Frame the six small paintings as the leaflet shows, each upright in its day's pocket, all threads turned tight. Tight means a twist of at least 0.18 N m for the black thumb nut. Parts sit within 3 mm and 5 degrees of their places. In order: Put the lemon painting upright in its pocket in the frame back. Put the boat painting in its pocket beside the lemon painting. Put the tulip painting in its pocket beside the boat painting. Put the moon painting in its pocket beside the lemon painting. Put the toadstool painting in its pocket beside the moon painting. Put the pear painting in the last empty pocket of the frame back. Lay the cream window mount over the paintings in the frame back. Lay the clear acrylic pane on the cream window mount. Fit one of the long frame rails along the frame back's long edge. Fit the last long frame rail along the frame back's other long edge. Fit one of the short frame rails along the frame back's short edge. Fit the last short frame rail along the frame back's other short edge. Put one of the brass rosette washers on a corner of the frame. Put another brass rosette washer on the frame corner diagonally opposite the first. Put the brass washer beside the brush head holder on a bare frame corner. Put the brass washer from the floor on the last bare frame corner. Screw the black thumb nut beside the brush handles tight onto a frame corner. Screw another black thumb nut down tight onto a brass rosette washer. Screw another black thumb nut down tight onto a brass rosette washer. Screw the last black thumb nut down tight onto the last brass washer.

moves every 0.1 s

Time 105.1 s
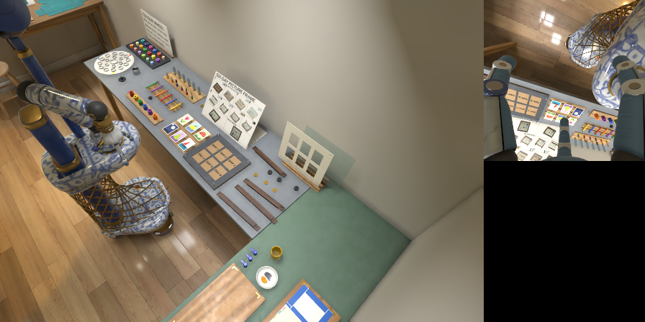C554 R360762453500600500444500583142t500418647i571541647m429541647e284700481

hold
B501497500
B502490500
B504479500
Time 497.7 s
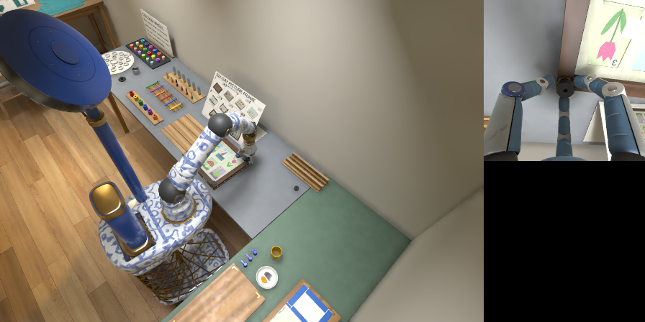C554 R509831493500600500468500595032t500475647i521512646m479512647e478711444

R500500500500439500500
R500500500500439500500
R500500500501439500500
R500500500501440500500t500504500i498499500m503499500
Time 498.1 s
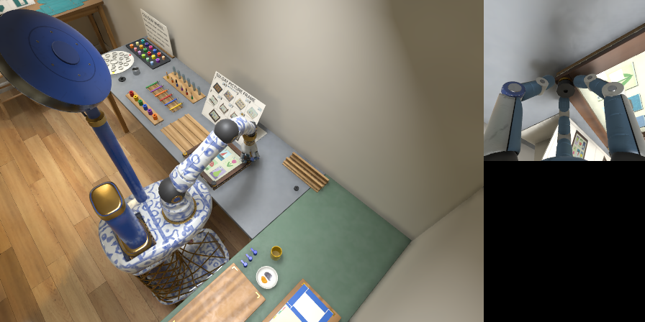C554 R509831493500600500403500524032t500475647i521512646m479512647e485713438

R500500500500448500500t500506500i493496500m508496500
R500499500500460500500i491495500m505498500
R500500500500477500500t500506500i496498500m501500500
R500500499t500506500i501500500m500502499
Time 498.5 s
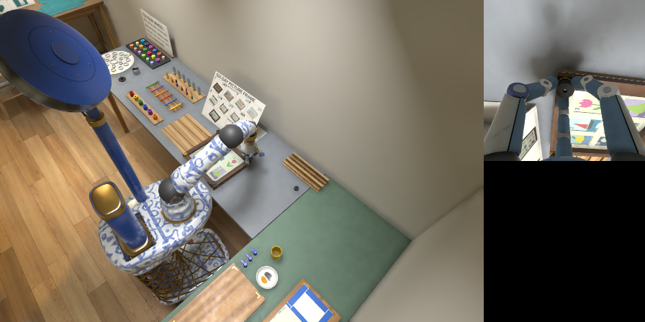C554 R509830493500600500406500466024t500481647i517510647m481509648e489716435

Rt500503498i495497497m508497497
Rt500505497i491494495m513494495
R499500499500502500500t500509494i485491492m518491492
R500500499500514500500t500517491i477486486m526487485
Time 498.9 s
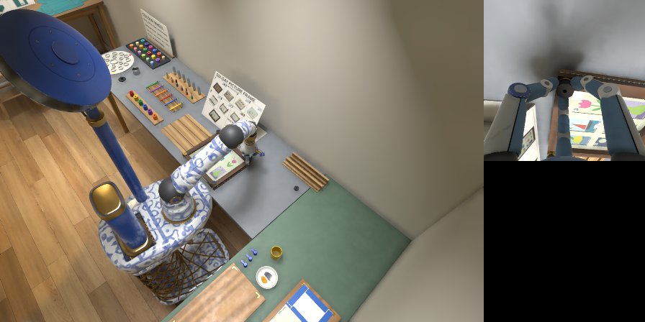C554 R509831493500600500406500466022t500482647i517510646m481509647e489716435

R500500499500528500500t500522487i472485481m531485480
R500500500500542500500t500524485i469484477m533483476
R500500500500551500500t500526484i466483474m536482473
R500500500499556500500t500527483i464482472m537481471
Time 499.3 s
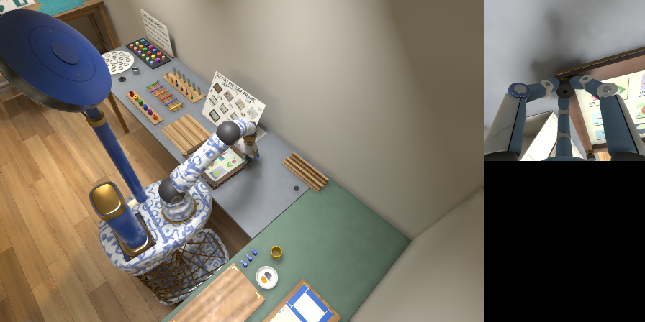C554 R509831493500600500401500511020t500484645i516508646m483508646e485714438

R500500500499557500500
R500500500499557500500
R500500500500557500500
R500500500500557500500
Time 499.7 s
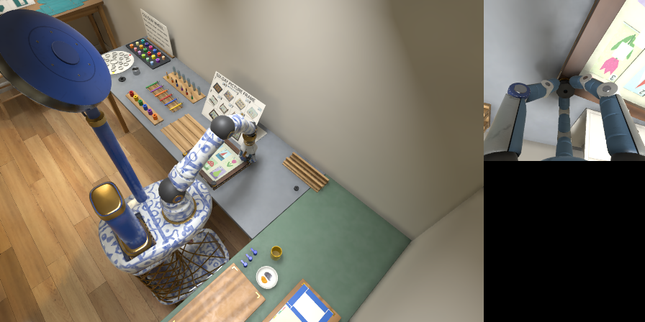C554 R509831493500600500440500580019t500484645i517507646m484509646e479711443

R500500500499556500500i462485472m535479471
R500500501499556500500
R500500501499557500500
R501500501500557500500
